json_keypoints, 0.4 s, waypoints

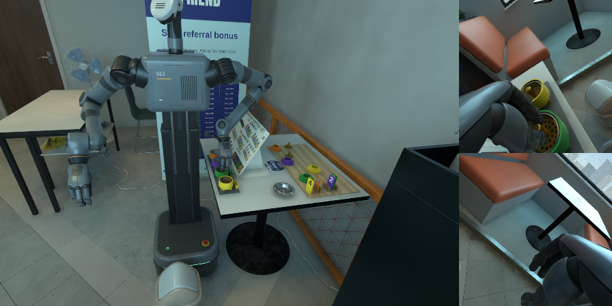R 374 -369 870, -1 -2 -100, 100 9 -1, 34, tips 17 22 123, 26 72 125, 6 72 124, -13 40 67. L 141 210 817, 1 -6 -100, -99 -13 -1, 8, tips 17 -34 124, 25 -60 126, 6 -56 125, -14 -43 56. Base. Camera 1183 -6 1484, -85 21 -48, 21 98 5
{"right": {"points": [375.2, -366.7, 989.9, 347.6, -371.1, 870.1, 401.2, -366.3, 869.7], "thumb": [16.9, 21.7, 123.3], "index": [25.8, 72.1, 124.9], "middle": [5.6, 71.9, 124.3], "ring": [-13.1, 40.3, 66.7]}, "left": {"points": [139.0, 217.6, 937.0, 126.8, 208.2, 817.1, 154.3, 211.7, 817.3], "thumb": [16.5, -34.0, 124.2], "index": [24.6, -59.8, 125.6], "middle": [5.6, -56.5, 124.7], "ring": [-13.6, -42.8, 56.3]}, "base": [0.0, 0.0, 0.000]}

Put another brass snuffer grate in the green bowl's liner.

{"right": {"points": [375.3, -366.7, 989.9, 347.3, -371.1, 870.2, 401.6, -366.2, 869.7], "thumb": [17.1, 21.5, 123.5], "index": [25.9, 72.6, 124.8], "ring": [-13.3, 40.3, 66.8]}, "left": {"points": [152.3, 232.5, 970.4, 135.7, 222.3, 850.4, 174.1, 228.9, 850.9], "thumb": [16.5, -26.3, 123.2], "index": [25.7, -67.5, 124.5], "middle": [5.6, -65.2, 124.6], "ring": [-13.6, -41.8, 59.3]}}
